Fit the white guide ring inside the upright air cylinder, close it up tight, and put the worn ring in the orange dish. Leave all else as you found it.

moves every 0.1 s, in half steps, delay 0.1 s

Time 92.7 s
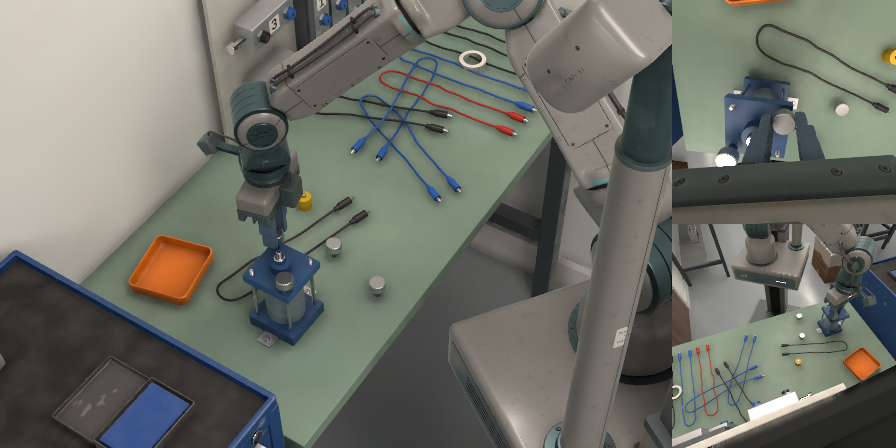C547 R463797524500600501514499599023e541699535

R500498500498372501500
R500498500498372501500e508538545
R500498500497372499500
R500498500497372499500
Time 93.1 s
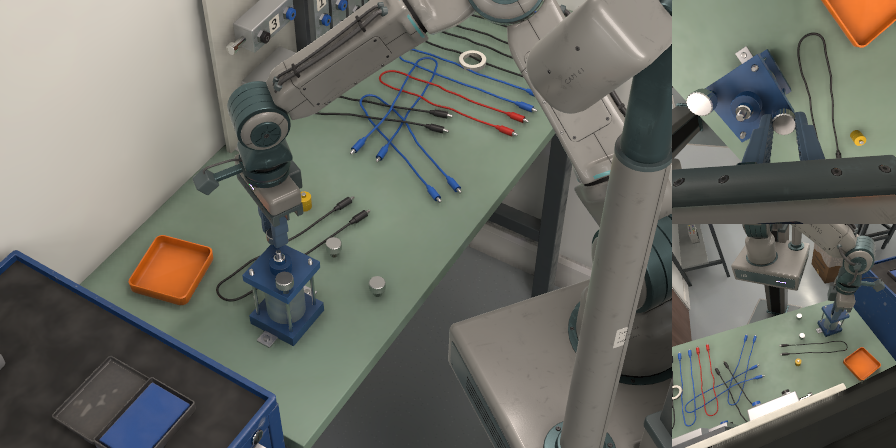C547 R463797524500600501432499573023e542706543

R500498500497372499500e505542542
R502498499498370501500
R502498499498372501500
R502498499498372501500e502544532
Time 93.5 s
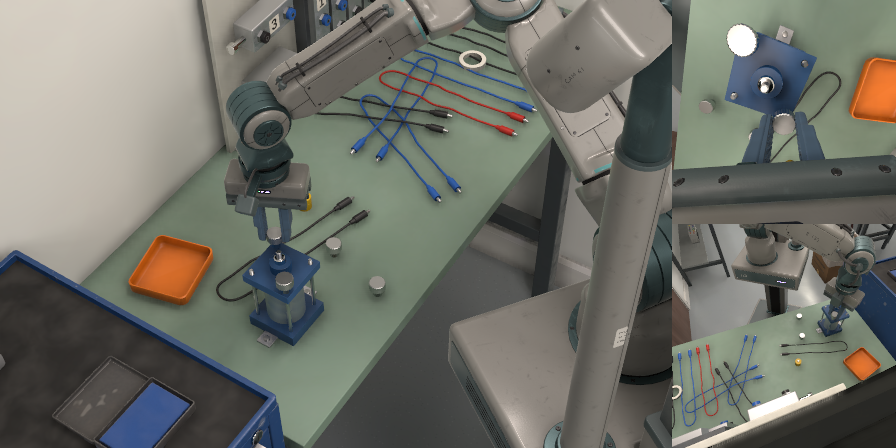C547 R463797524500600501400500492023e543714551

R502498499497372499500
R502498499497372499500e500546529
R502498499498380501500
R502498499498420501500
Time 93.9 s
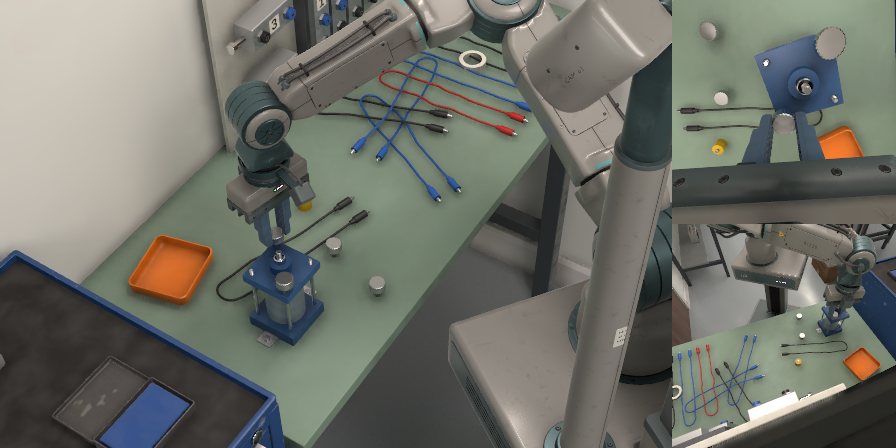C547 R463797524500600500443500418023e543722556

hold
hold
hold
R502498499500550500511e502490495
